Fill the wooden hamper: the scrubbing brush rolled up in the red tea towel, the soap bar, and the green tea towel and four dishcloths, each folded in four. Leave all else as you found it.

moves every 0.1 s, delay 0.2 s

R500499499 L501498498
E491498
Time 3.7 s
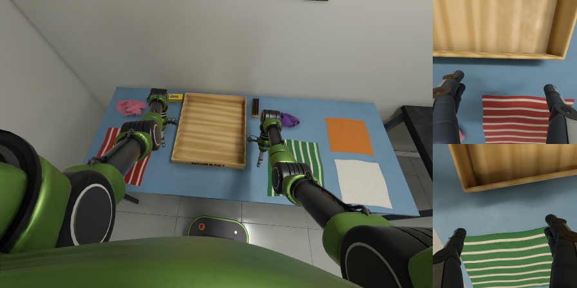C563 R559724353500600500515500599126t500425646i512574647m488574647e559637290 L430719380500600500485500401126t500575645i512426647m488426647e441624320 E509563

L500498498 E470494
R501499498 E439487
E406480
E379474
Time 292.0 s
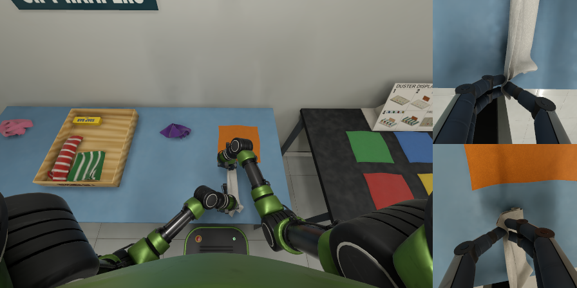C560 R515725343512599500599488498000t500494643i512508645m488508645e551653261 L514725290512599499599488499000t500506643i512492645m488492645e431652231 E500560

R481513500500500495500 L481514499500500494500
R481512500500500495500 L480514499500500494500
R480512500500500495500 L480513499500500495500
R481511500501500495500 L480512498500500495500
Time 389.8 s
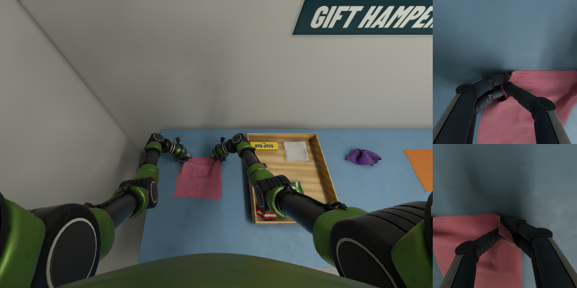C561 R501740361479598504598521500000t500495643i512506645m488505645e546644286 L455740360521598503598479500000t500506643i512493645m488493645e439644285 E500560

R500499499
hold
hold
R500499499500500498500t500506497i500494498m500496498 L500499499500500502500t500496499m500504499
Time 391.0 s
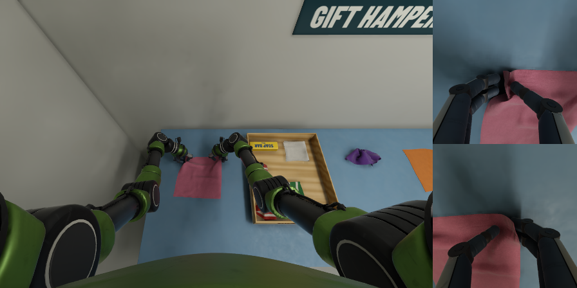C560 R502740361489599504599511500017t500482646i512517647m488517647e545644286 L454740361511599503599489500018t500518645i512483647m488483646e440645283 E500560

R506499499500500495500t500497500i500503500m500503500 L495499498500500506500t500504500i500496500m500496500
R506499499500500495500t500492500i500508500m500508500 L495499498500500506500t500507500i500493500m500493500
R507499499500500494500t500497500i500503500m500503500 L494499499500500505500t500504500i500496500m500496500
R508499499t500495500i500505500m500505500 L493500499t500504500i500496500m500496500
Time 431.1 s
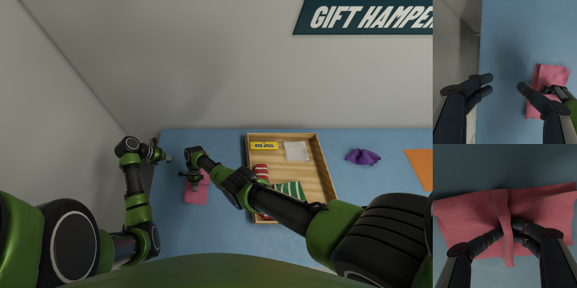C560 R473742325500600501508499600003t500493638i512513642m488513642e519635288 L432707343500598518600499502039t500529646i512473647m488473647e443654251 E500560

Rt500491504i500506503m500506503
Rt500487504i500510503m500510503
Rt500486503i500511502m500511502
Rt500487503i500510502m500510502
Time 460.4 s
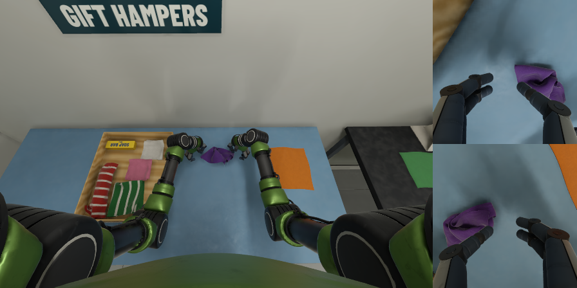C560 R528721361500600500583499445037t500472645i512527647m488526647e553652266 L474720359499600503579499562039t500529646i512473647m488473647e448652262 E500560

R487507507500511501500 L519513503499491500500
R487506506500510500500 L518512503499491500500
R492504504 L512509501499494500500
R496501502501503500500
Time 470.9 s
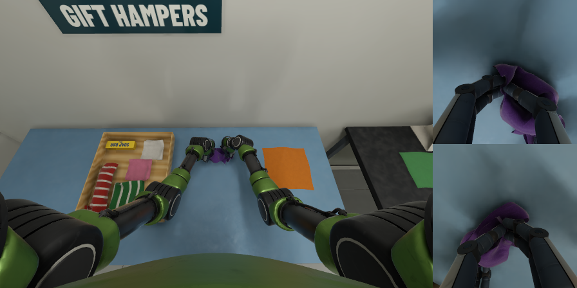C560 R515737370494600506572508431000t500493646i512505648m488505648e548648277 L487742365494600492556510582000t500506642i512493644m488492644e457646281 E500560

R502488497 L499486499
R503488496 L499484499
R503487497 L498484499
R503487497500501500500 L497484499501500499500
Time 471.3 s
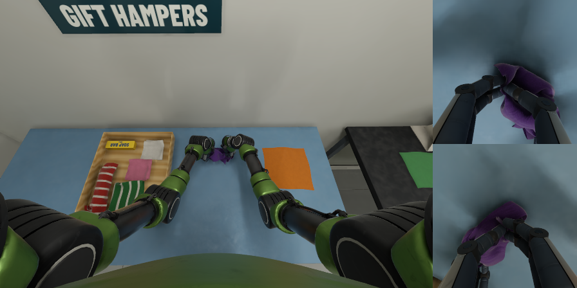C560 R516734369494600506572508431000t500493646i512505648m488505648e549649275 L486738365494600492556510582000t500506642i512493644m488492644e456647279 E500560

R503487497499502499500 L497484499501501499500
R503487496498503498500 L497483499502501499500
R504486496498503498500 L497483498502501499500
R504485495 L497483498502501498500
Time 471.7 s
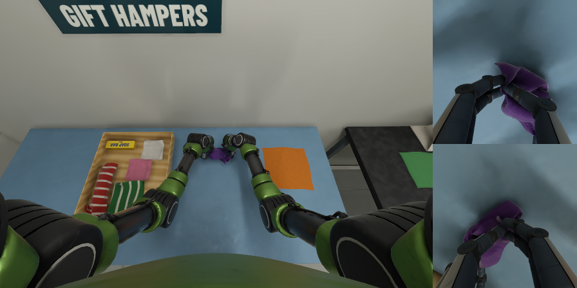C560 R517729368495600505571508430000t500493646i512505648m488505648e550650272 L486732365495600493557508582000t500506642i512493644m488492644e455648275 E500560

R505485495499503499500 L497483498502501498500
R505485494498503498500 L496482497
R505485494498503498500 L495481497502501499500
R506485494498502498500 L495481497502501499500
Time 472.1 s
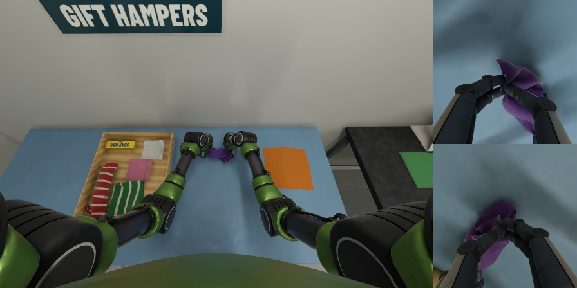C560 R519724367497600504569505428000t500493646i512505648m488505648e550650270 L485726364497600496558505581000t500506642i512493644m488492644e453650272 E500560

R506485493499503498500 L495481496502501498500
R507484492498503499500 L495480497502501498500
R507484492498503499500 L495480496502501499500
R505488494 L496486497
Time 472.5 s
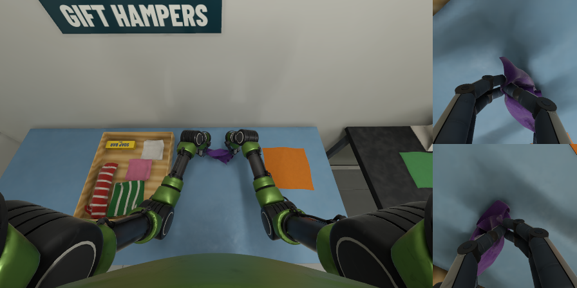C560 R521719365499600502566502425000t500493646i512505648m488505648e551651267 L483719364499600498559502581000t500506642i512493644m488492644e451651268 E500560

L498492498
R501498499500500499500 L499498499
hold
hold
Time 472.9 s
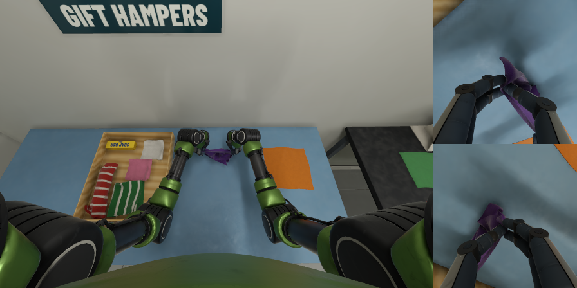C560 R522715363500600500565500424000t500493646i512505648m488504647e551652265 L482715363499600500559500580000t500506642i512493644m488492644e450652265 E500560

hold
hold
R500490497 L500489498
R500480497 L500480497500501500500
R499473496 L501473497
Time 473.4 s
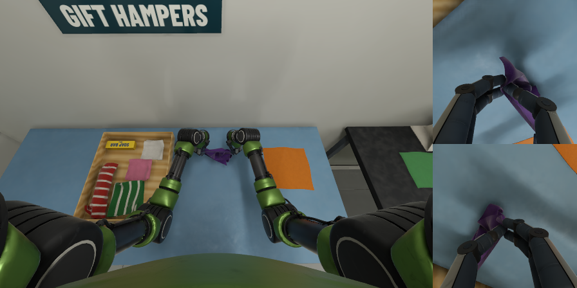C560 R522715363500600500565500424000t500493646i512505648m488504647e551652265 L482715363499600500559501580000t500506642i512493644m488492644e450652265 E500560

R499472496 L501472496500502500500
R500472496 L501472496
R500472496 L500472495
R500472495 L500472495500501500500
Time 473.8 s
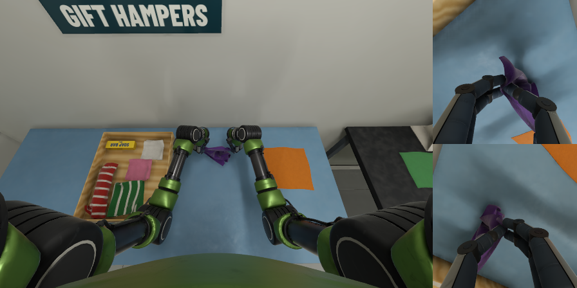C560 R522707362500600500565500424000t500493646i512505648m488504647e551652264 L482707362499600500560500580000t500506642i512493644m488492644e450652264 E500560

R499472495 L500472495
R499472495 L501472495500502500500
R500472494 L501472494
R500472494 L500472494
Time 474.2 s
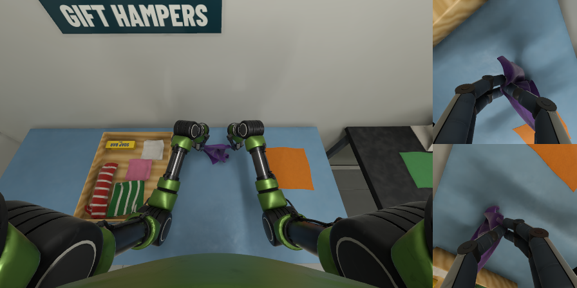C560 R522697361500600500565500424000t500493646i512505648m488504647e551652263 L482697361500600500562500579000t500506642i512493644m488492644e450652263 E500560

R500473493500499500500 L500472493500501500500
R500472493 L500472493
R500472492 L500472492499501500500
R500472492 L500472492499501500500
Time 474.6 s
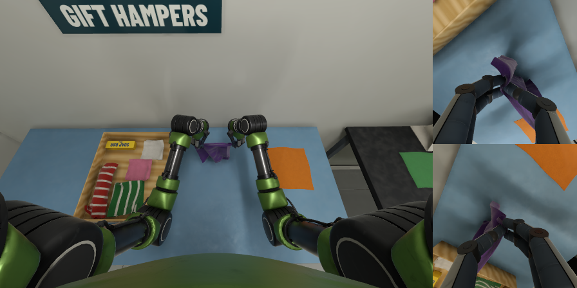C560 R522687359500600501565500424000t500493646i512505648m488504647e551652263 L482687359500600500563500578000t500506642i512493644m488492644e450652264 E500560

R500473491 L500473492
R500472491499499500500 L500473491500501500500
R500474491 L500474491500501500500
R500482494 L500482493
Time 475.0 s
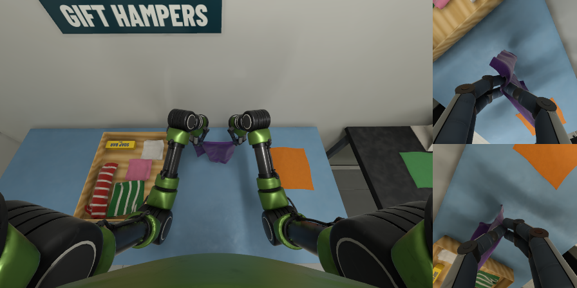C560 R522677357500600501565500424000t500493646i512505648m488504647e551652264 L482677356500600500564500577000t500506642i512493644m488492644e450652265 E500560

R500491496
hold
L500499499
hold
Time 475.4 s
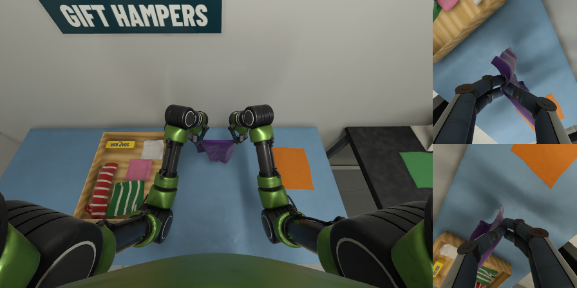C560 R522670355500600500566500425000t500493646i512505648m488504647e551652265 L482670354500600500565500576000t500506642i512493644m488492644e451652265 E500560

hold
hold
hold
hold
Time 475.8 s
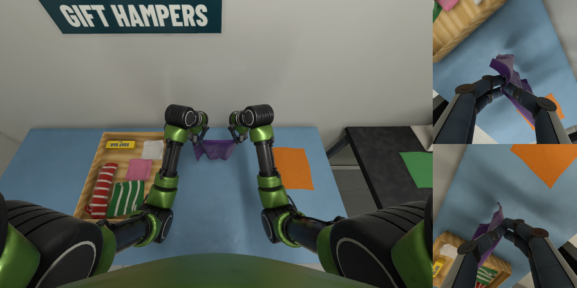C560 R522670355500600500566500425000t500493646i512505648m488504647e551652265 L482670354500600500565500576000t500506642i512493644m488492644e451651265 E500560

hold
hold
hold
hold
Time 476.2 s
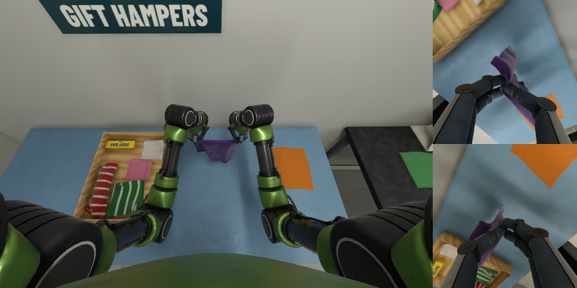C560 R522670355500600500566500425000t500493646i512505648m488504647e551652265 L482670354500600500565500576000t500506642i512493644m488492644e451651265 E500560

hold
hold
hold
hold
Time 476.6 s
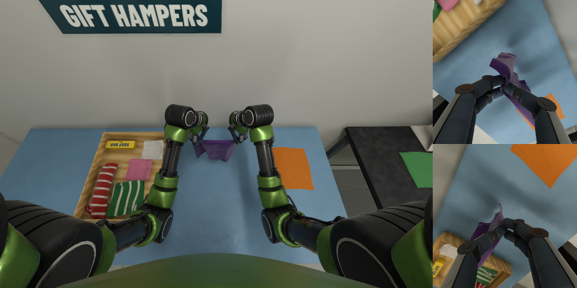C560 R522670355500600500566500425000t500493646i512505648m488504647e551652265 L482670354500600500565500576000t500506642i512493644m488492644e451651265 E500560

hold
hold
hold
hold
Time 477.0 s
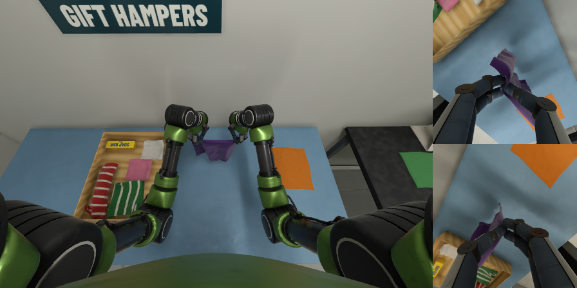C560 R522670355500600500566500425000t500493646i512505648m488504647e551652265 L482670354500600500565500576000t500506642i512493644m488492644e451651265 E500560

hold
hold
hold
hold
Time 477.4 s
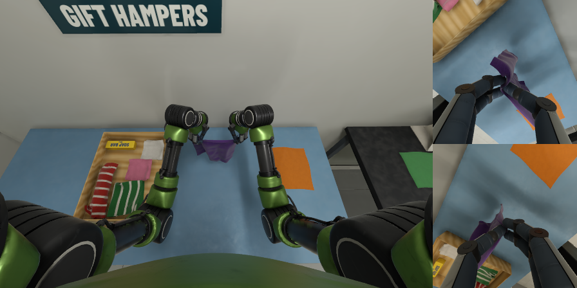C560 R522670355500600500566500425000t500493646i512505648m488504647e551652265 L482670354500600500565500576000t500506642i512493644m488492644e451651265 E500560

hold
hold
hold
hold
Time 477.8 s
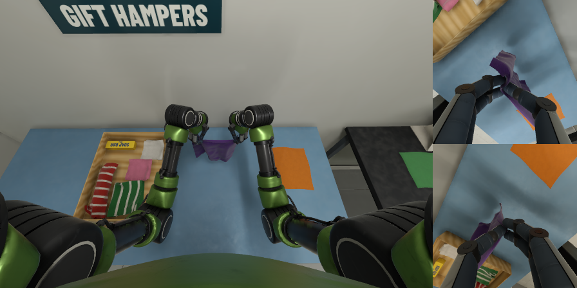C560 R522670355500600500566500425000t500493646i512505648m488504647e551652265 L482670354500600500565500576000t500506642i512493644m488492644e451651265 E500560

hold
hold
hold
hold
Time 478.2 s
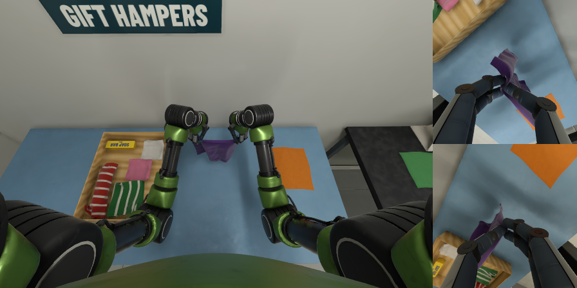C560 R522670355500600500566500425000t500493646i512505648m488504647e551652265 L482670354500600500565500576000t500506642i512493644m488492644e451651265 E500560

hold
hold
hold
hold
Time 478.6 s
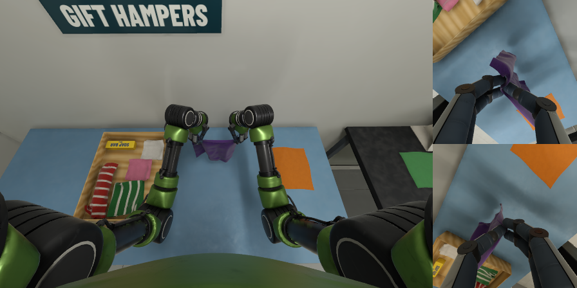C560 R522670355500600500566500425000t500493646i512505648m488504647e551652265 L482670354500600500565500576000t500506642i512493644m488492644e451651265 E500560

hold
hold
hold
hold
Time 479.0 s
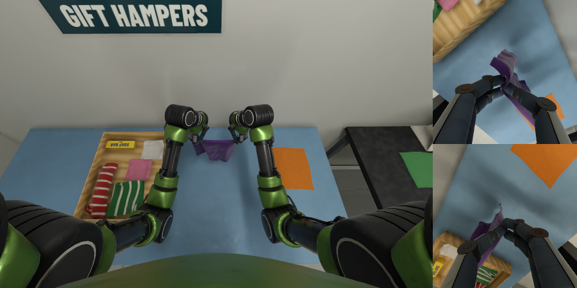C560 R522670355500600500566500425000t500493646i512505648m488504647e551652265 L482670354500600500565500576000t500506642i512493644m488492644e451651265 E500560

hold
hold
hold
hold
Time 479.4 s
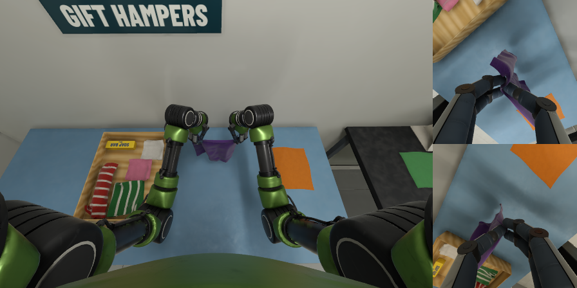C560 R522670355500600500566500425000t500493646i512505648m488504647e551652265 L482670354500600500565500576000t500506642i512493644m488492644e451651265 E500560

hold
hold
hold
hold
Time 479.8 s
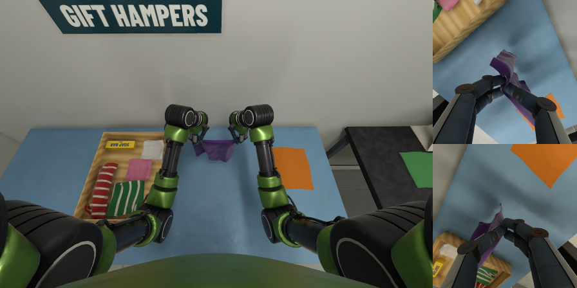C560 R522670355500600500566500425000t500493646i512505648m488504647e551652265 L482670354500600500565500576000t500506642i512493644m488492644e451651265 E500560

hold
hold
hold
hold
hold
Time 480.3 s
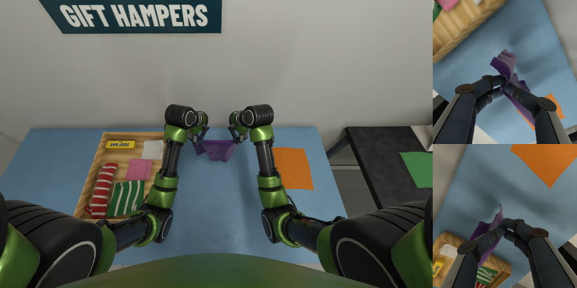C560 R522670355500600500566500425000t500493646i512505648m488504647e551652265 L482670354500600500565500576000t500506642i512493644m488492644e451651265 E500560

hold
hold
hold
hold
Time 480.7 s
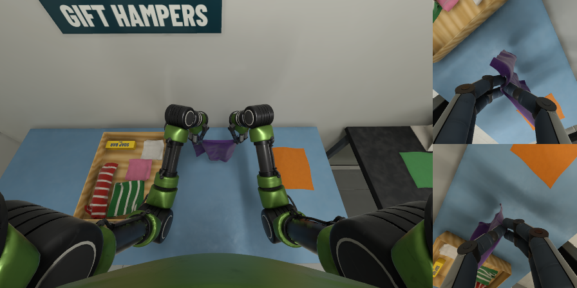C560 R522670355500600500566500425000t500493646i512505648m488504647e551652265 L482670354500600500565500576000t500506642i512493644m488492644e451651265 E500560

hold
hold
hold
hold
hold
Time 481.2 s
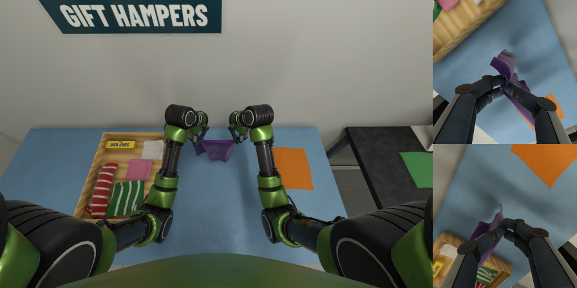C560 R522670355500600500566500425000t500493646i512505648m488504647e551652265 L482670354500600500565500576000t500506642i512493644m488492644e451651265 E500560

hold
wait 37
R500503511501501500500 L500502511
R499506522501502500500 L500506523500499500500
R500509528500502500500 L500509528500498500500
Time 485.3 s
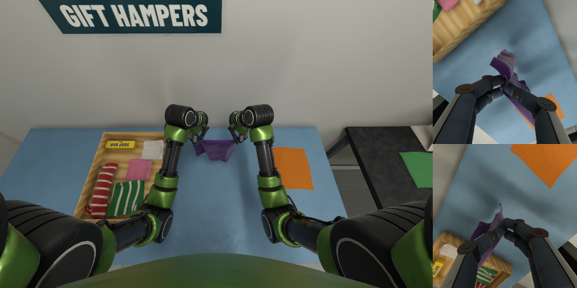C560 R522670355500600500566500425000t500493646i512505648m488504647e551652265 L482670354500600500565500576000t500506642i512493644m488492644e451651265 E500560

R500510526500503500500 L499511526500497500500
R500511520 L499511520501497500500
R500511513501503500500 L500511514501497500500
R500511508501503500500 L500511507501497500500
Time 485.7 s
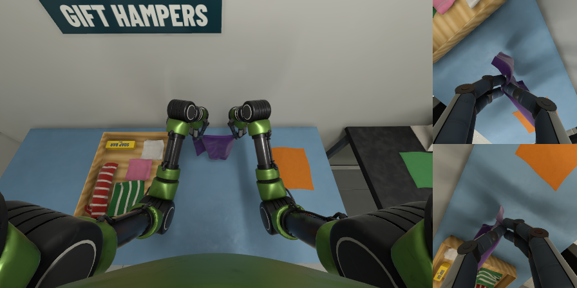C560 R522673363500600500564500423000t500493646i512505648m488504647e550650271 L482673363500600499563501578000t500506642i512493644m488492644e452650272 E500560

R500513503501503500500 L500513503500497500500
R500515498 L500514498
R500516493 L500516494
R500517488 L500517488501500500500
